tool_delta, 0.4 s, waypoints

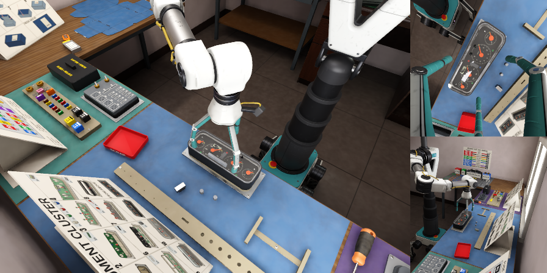R 50 566 402, 0 100 0, -61 0 -79, 147, tips 0 -80 200, 70 40 199, -69 40 200. Base. Camera 684, 0 79 62, 100 0 0

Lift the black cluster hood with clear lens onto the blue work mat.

R500500587500500500501t500500500i500500500m500500500 B500500500
